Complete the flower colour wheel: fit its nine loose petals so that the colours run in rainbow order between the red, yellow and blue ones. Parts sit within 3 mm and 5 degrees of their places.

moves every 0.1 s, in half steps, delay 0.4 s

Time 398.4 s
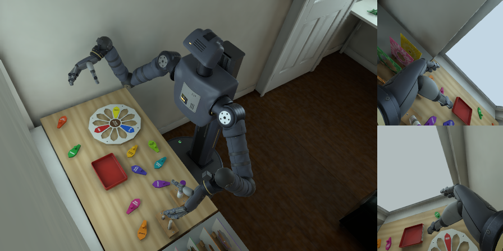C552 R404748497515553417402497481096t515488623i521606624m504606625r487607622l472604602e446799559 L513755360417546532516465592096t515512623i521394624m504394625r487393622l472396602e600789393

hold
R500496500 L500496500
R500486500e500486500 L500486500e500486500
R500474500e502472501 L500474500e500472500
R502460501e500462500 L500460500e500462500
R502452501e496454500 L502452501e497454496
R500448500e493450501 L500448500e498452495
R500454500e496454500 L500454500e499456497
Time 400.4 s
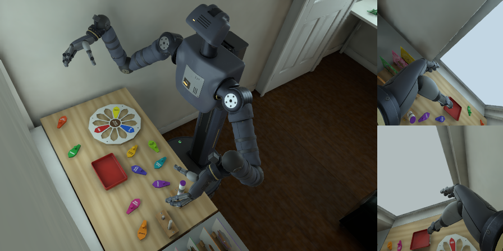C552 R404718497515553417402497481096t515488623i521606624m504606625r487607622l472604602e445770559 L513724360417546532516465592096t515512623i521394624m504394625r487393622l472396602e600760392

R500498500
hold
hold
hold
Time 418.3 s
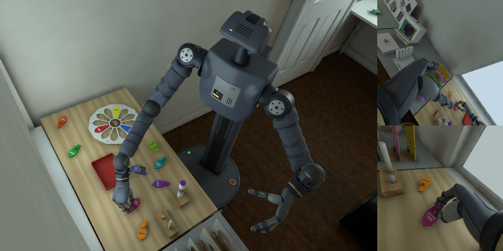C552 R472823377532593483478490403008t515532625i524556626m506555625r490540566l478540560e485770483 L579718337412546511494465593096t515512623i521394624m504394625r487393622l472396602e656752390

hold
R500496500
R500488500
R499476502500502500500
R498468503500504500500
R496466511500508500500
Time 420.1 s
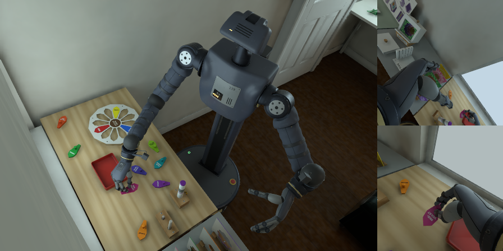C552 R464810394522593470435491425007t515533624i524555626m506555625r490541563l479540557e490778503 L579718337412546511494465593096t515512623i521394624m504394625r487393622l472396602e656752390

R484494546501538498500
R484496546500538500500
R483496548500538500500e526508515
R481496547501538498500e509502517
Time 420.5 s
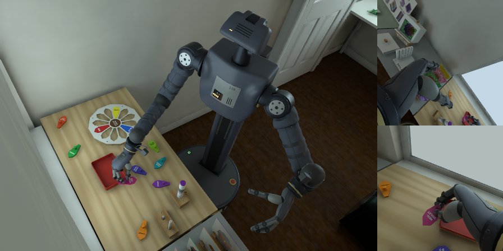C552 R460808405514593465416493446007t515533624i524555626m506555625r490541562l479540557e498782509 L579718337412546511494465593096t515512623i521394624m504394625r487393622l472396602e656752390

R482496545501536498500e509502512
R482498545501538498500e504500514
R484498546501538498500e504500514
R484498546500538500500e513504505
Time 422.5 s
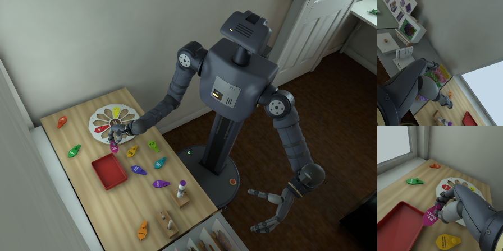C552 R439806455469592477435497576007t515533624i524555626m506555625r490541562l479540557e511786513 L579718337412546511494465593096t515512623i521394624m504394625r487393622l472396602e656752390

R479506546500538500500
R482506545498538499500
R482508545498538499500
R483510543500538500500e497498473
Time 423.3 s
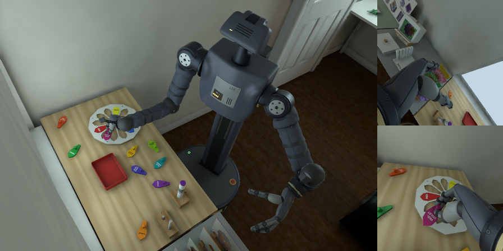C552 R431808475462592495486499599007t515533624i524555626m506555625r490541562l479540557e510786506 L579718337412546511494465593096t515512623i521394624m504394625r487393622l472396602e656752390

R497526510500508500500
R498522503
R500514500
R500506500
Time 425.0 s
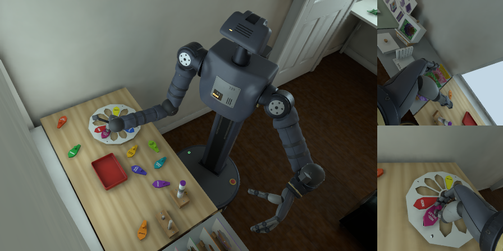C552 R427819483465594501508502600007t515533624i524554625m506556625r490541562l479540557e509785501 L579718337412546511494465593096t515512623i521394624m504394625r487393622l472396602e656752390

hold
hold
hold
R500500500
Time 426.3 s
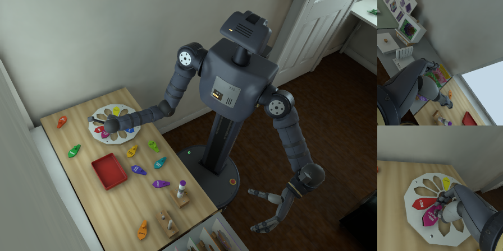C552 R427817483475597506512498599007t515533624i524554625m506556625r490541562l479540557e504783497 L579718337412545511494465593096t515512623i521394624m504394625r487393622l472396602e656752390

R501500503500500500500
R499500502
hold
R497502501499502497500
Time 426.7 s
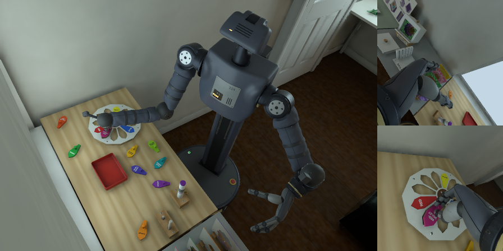C552 R427816482485599498519505598007t515533624i524554626m506556625r490541562l479540557e502781491 L579718337412546511494465593096t515512623i521394624m504394625r487393622l472396602e656752390

R497508501497504494500
R496512503497502494500
R498514503498502495500
R499510506
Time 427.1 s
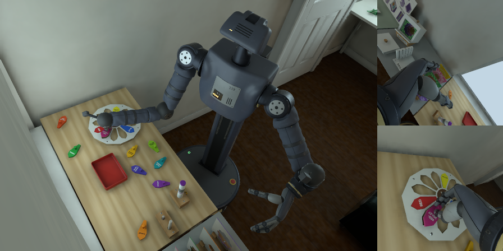C552 R427816483485599498519505598007t515533624i524554626m506556625r490541562l479540557e502781491 L579718337412546511494465593096t515512623i521394624m504394625r487393622l472396602e656752390

R502506505501500498500
R501506503506500497500
R500506500512500495500
R499506497512500495500e493492484
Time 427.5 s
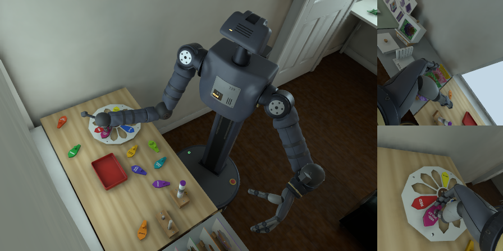C552 R427819483489599496521506598007t515533624i524554626m506556625r490541562l479540557e500780490 L579718337412546511494465593096t515512623i521394624m504394625r487393622l472396602e656752390

R499504497512500495500
hold
R500500500
hold
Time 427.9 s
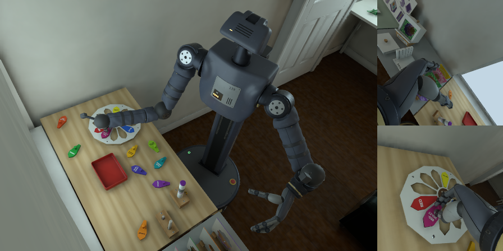C552 R427820484492600501521501598007t515533624i524554626m506556625r490541562l479540557e499780490 L579718337412546511494465593096t515512623i521394624m504394625r487393622l472396602e656752390

hold
Rt500502500i499500500
Rt499500500i500501500m500499500
Rt500498500i500502500m500502500
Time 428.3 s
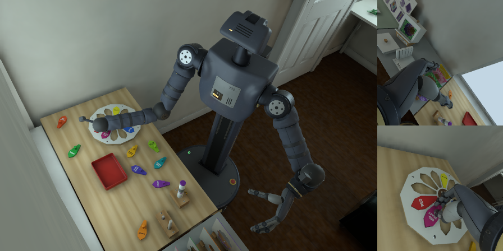C552 R427821483494600506521496598007t515533624i524554626m506556625r490541562l479540557e498778487 L579718337412546511494465593096t515512623i521394624m504394625r487393622l472396602e656752390

Rt500497500i500503500m500503500
Rt500496500i500504500m500505500
Rt500495500i500509500m500508500r500500501l500500501
Rt500498500i500509500r500500502l500500502
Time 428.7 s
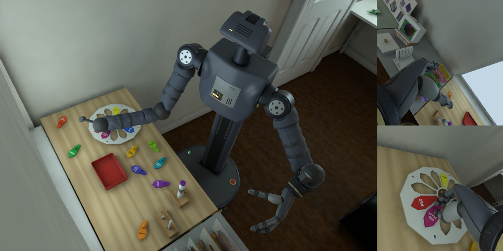C552 R427821483494600506521496598007t515532624i523554626m506556625r490541562l479540557e498778487 L579718337412546511494465593096t515512623i521394624m504394625r487393622l472396602e656752390

Rt500501500
Rt500501500r500500502
Rl500500501
R500498500r500499501e504500493
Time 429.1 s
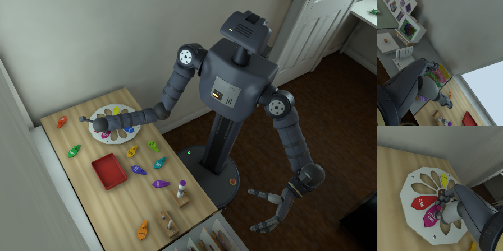C552 R427821483494600506521496598017t515528624i524559625m506561625r490541562l479540557e498778488 L579718337412546511494465593096t515512623i521394624m504394625r487393622l472396602e656752390

R499492502r500499501e504498489
R500482500e507496483
R500472500e508494477
R496466495502496501500m500501500e506492473
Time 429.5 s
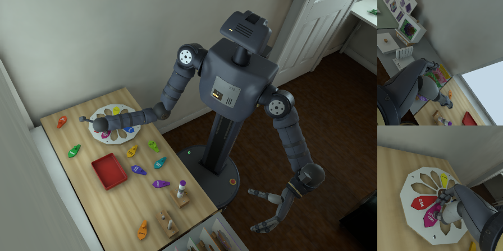C552 R427821483494600506521496598022t515528624i523566626m506565625r490541565l478539559e498778488 L579718337412546511494465593096t515512623i521394624m504394625r487393622l472396602e656752390

R486460488501492503500e497490480
R474464477502486505500t500499500e490490485
R460472464504478509500
R450484454505472512500i500501500m500501500
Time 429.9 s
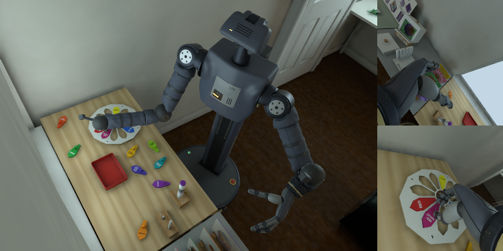C552 R427816483494600506521496598022t515528624i523566626m506565625r490540566l478539559e500778484 L579718337412546511494465593096t515512623i521394624m504394625r487393622l472396602e656752390

R441492446503468515500t500499500
R440498444501466514500i500501500m500501500
R438504443500464516500
R437510444500464516500
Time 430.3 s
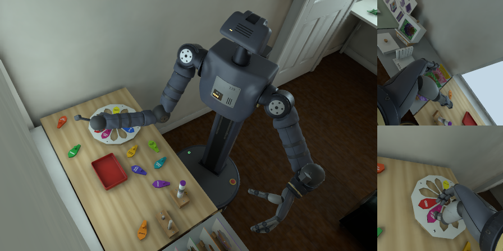C552 R420810477488599507508494599023t515527624i523566626m506566625r490540566l478539559e498776480 L579718337412546511494465593096t515512623i521394624m504394625r487393622l472396602e656752390

R437514444498464515500
R442518447497466514500
R448520453497470514500
R458518465496476511500
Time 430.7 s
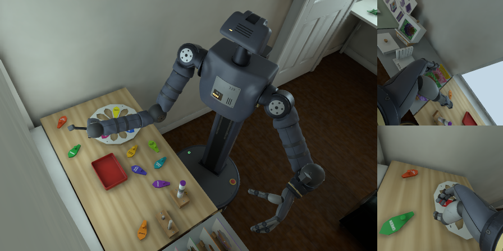C552 R406810465476597504484492598025t515527624i524567626m506567625r490540566l478539559e493772478 L579718337412546511494465593096t515512623i521394624m504394625r487393622l472396602e656752390

R471514477496484507500
R486508488497492505500
R494504494
R500502500500498500500
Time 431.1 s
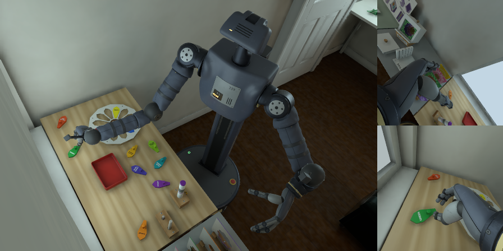C552 R394813454467594496462491592025t515527624i524567626m506567625r490540566l478539559e488769477 L579718337412546511494465593096t515512623i521394624m504394625r487393622l472396602e656752390

hold
R500500500500500500500
R500500500
hold
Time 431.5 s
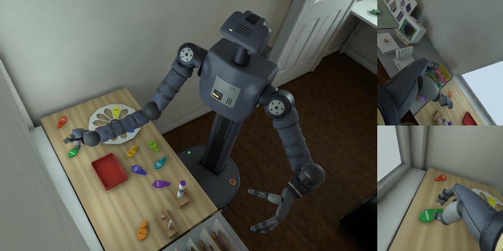C552 R391815452464593493457491590025t515527624i524567626m506567625r490540566l478539559e486768477 L579718337412546511494465593096t515512623i521394624m504394625r487393622l472396602e656752390

R500506500
R500514500
R499524502
R499532502500502500500
R497530501
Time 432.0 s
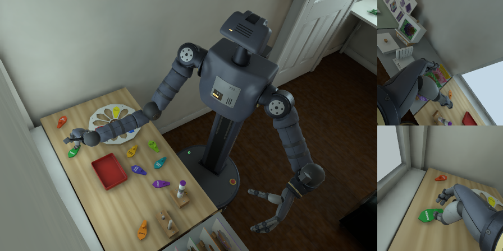C552 R391815452465593493457491590025t515527624i524567626m506567625r490540566l478539559e487768478 L579718337412546511494465593096t515512623i521394624m504394625r487393622l472396602e656752390

R498522499
R500512500
hold
R500500500
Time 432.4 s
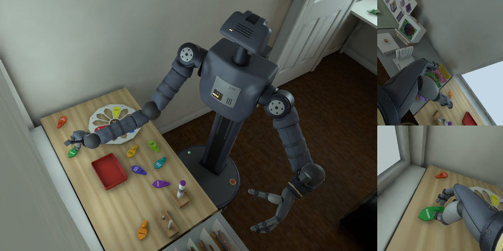C552 R391820452465593493458491590025t515527624i524567626m506567625r490540566l478539559e486768477 L579718337412546511494465593096t515512623i521394624m504394625r487393622l472396602e656752390

Rt500504500i500495500m500496500
Rt500505500
Ri500494500m500496500
Rt500504500i500494500m500496500
Rt500504500i500494500m500496500
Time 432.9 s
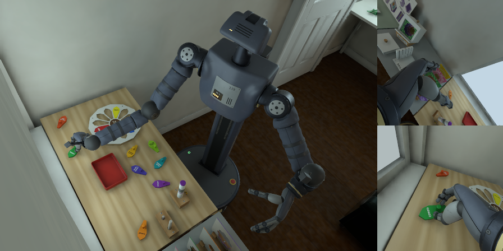C552 R391823452465593493458491590025t515527624i524567626m506567625r490540566l478539559e485767477 L579718337412546511494465593096t515512623i521394624m504394625r487393622l472396602e656752390

Ri500494499m500496500
Rt500504500i500494499m500496500
Rt500504500i500494500m500496500
Rt500501500i499500500m501500500
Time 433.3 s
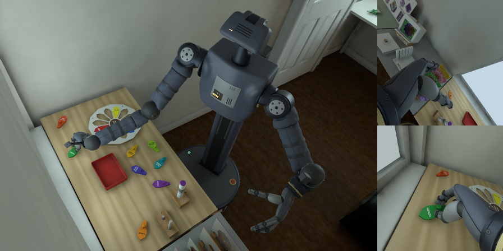C552 R391823452465593493458491590013t515532624i524559626m506561625r490540566l478539559e485767477 L579718337412546511494465593096t515512623i521394624m504394625r487393622l472396602e656752390

Rt500502499i499500499m500499499r500500499l501500499
Rr500501498
Rt500504499i500498500m500497499l501500498
Rr500501498l500500498
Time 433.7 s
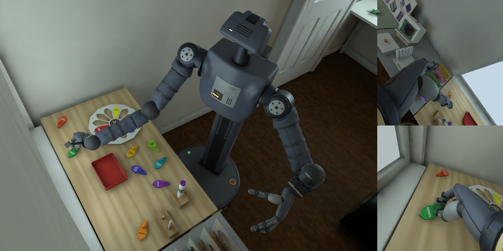C552 R391823452464593493458491590006t515535625i524554626m506558626r490540566l478539559e485767477 L579718337412546511494465593096t515512623i521394624m504394625r487393622l472396602e656752390

hold
hold
R500494500
R500488500
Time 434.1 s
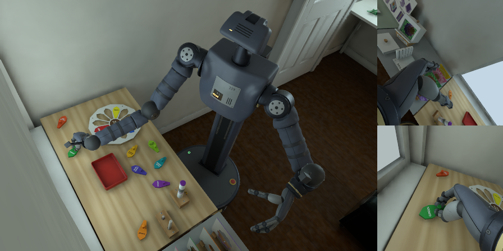C552 R391823452465593493458491590006t515535624i523554625m506559625r490541564l479540558e485767477 L579718337412546511494465593096t515512623i521394624m504394625r487393622l472396602e656752390

R502478501500498500500
R503468502
R507464508500492500500
R510466515499484502500e520532538
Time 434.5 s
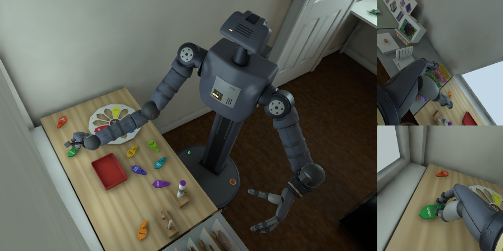C552 R391822452464593493458491590006t515535624i523553626m507558625r490541563l479540557e485767477 L579718337412546511494465593096t515512623i521394624m504394625r487393622l472396602e656752390

R517472523499476502500e523542565
R522478526500468500500e523542582
R527484529498462499500e529538584
R529486530497460501500e532534582
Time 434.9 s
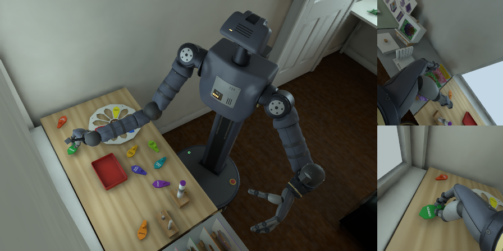C552 R392815453465593491454491588006t515535625i523553626m507558625r490541563l479540557e487770479 L579718337412546511494465593096t515512623i521394624m504394625r487393622l472396602e656752390

R528486532497462501500e532528579
R528488532498462499500e527520579
R526490531498460499500e523512582
R525490532497460501500e520506584
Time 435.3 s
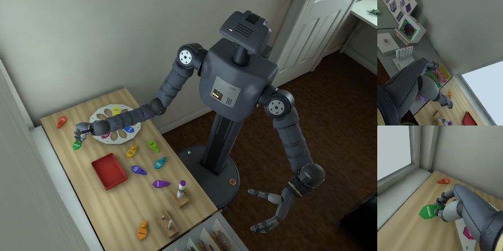C552 R398811459468593481431491572006t515535625i523553626m507558625r490541563l479540557e495780499 L579718337412546511494465593096t515512623i521394624m504394625r487393622l472396602e656752390

R525492532497462501500e517500585
R526492531498462499500
R526492531498460499500
R527494529498460499500
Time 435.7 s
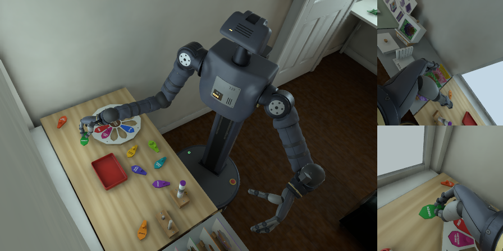C552 R403808464474593472415492552006t515535625i523553626m507558625r490541563l479540557e499783512 L579718337412546511494465593096t515512623i521394624m504394625r487393622l472396602e656752390

R526496531498460499500
R526496531498462499500
R526496531498462499500
R526498528498460499500
